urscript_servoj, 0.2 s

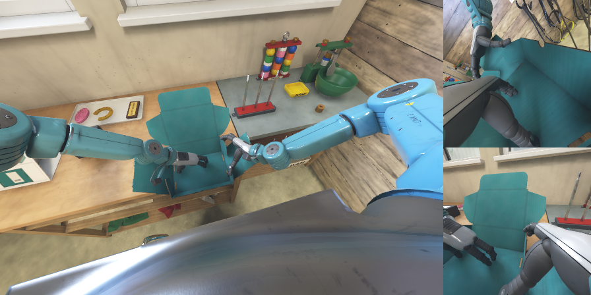R joints 76 50 -126 119 158 39 -21, 389 -108 77, 5 68 -73, 99 -11 -3, 96, tips 15 -37 106, 21 130 107, 4 131 108. L joints 90 15 -140 90 155 -2 -82, 402 30 15, 11 -2 -99, -1 100 -2, 96, tips 16 10 122, 21 -100 126, 4 -107 125. Torso joints 415. Base. Head -15 57. Camera 102 -18 608, 52 -14 -84, -27 -96 0
servoj([1.3190, 0.8764, -2.2036, 2.0744, 2.7624, 0.6825, -0.3578]) # right
rq_move(0) # right
set_thumb([0.015, -0.037, 0.106]) # right
set_index([0.021, 0.130, 0.107]) # right
set_middle([0.004, 0.131, 0.108]) # right
servoj([1.5686, 0.2674, -2.4457, 1.5716, 2.7047, -0.0329, -1.4364]) # left
rq_move(0) # left
set_thumb([0.016, 0.010, 0.122]) # left
set_index([0.021, -0.100, 0.126]) # left
set_middle([0.004, -0.107, 0.125]) # left
set_torso([0.415])
set_base([0.000, 0.000, 0.0000])
set_head([-0.2696, 0.9983])

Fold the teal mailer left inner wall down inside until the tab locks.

servoj([1.2976, 0.8702, -2.2034, 2.0895, 2.7502, 0.7116, -0.3595]) # right
servoj([1.5521, 0.2452, -2.4669, 1.5464, 2.7090, -0.0306, -1.4310]) # left
rq_move(33) # left
set_thumb([0.019, 0.008, 0.123]) # left
set_index([0.022, -0.090, 0.127]) # left
set_middle([0.004, -0.106, 0.125]) # left
